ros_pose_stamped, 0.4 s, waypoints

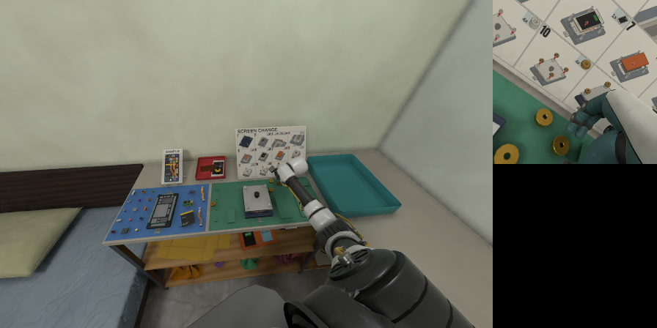R 500 -537 41, 0 0 -100, 90 -44 0, 31, tips 15 24 125, 23 69 126, 7 70 126, -10 40 66, -21 39 59. Base. Head -32 40. Camera 71 -50 695, 64 -40 -66, -52 -85 1
pose: {position: {x: 0.4997, y: -0.5371, z: 0.0408}, orientation: {x: -0.848, y: -0.530, z: -0.001, w: 0.000}}
gripper: {position: 0.0309}
thumb: {thumb_x: 0.0148, thumb_y: 0.0240, thumb_z: 0.1246}
index: {index_x: 0.0233, index_y: 0.0695, index_z: 0.1257}
middle: {middle_x: 0.0067, middle_y: 0.0703, middle_z: 0.1257}
ring: {ring_x: -0.0098, ring_y: 0.0401, ring_z: 0.0662}
little: {little_x: -0.0211, little_y: 0.0387, little_z: 0.0593}
base: {forward: 0.0000, left: 0.0000, turn_left: 0.000}
head: {pan: -0.551, tilt: 0.698}

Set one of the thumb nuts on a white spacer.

pose: {position: {x: 0.5047, y: -0.5372, z: 0.0151}, orientation: {x: -0.848, y: -0.530, z: -0.001, w: 0.001}}
gripper: {position: 0.0308}
thumb: {thumb_x: 0.0149, thumb_y: 0.0239, thumb_z: 0.1246}
index: {index_x: 0.0233, index_y: 0.0696, index_z: 0.1257}
middle: {middle_x: 0.0067, middle_y: 0.0704, middle_z: 0.1257}
ring: {ring_x: -0.0099, ring_y: 0.0402, ring_z: 0.0658}
little: {little_x: -0.0207, little_y: 0.0387, little_z: 0.0593}
head: {pan: -0.548, tilt: 0.698}
